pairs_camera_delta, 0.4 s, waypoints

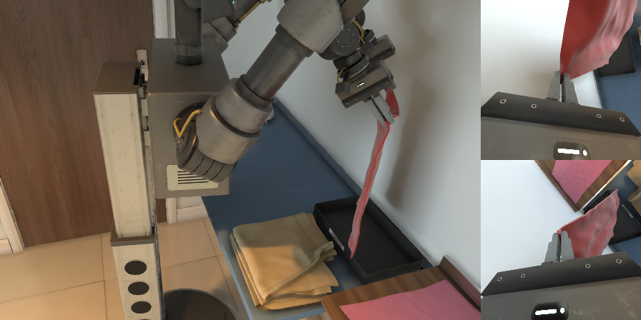R 325 -91 893, 59 76 25, -74 39 55, 4. L 394 -197 1061, 59 77 25, -74 39 56, 6. Base. Camera 924, 5 -83 -56

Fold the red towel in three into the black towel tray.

R: position x=-4 y=+10 z=-15 rotation rx=-0.1 ry=+1.6 rz=+1.1 grip=-4 | L: position x=+3 y=+12 z=-17 rotation rx=-0.2 ry=+1.5 rz=+1.3 grip=+1 | base forward=+0 left=+0 turn_left=+1.2
